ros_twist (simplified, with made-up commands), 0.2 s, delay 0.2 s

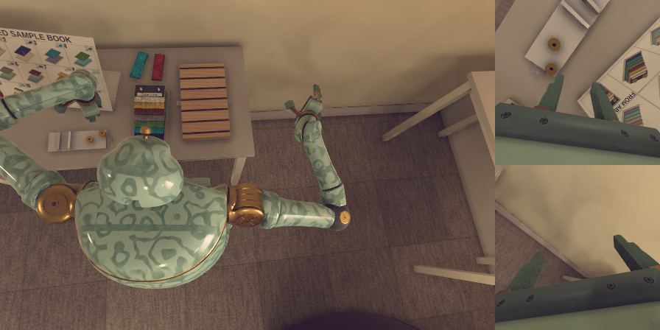R 478 -488 204, 82 -21 -53, 46 -30 84, 110. L 430 336 115, -2 31 -95, 86 49 14, 44. Base. Camera -28 -168 1102, 26 -10 -96, 0 -100 10

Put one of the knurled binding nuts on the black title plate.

right_twist: {linear: {x: 0.000, y: 0.000, z: 0.000}, angular: {x: 0.00, y: 0.00, z: 0.00}}
right_gripper: {position: 0.110}
left_twist: {linear: {x: -0.080, y: -0.030, z: -0.082}, angular: {x: -0.59, y: -0.06, z: 0.17}}
left_gripper: {position: 0.044}
cmd_vel: {linear: {x: 0.000, y: 0.000}, angular: {z: 0.00}}
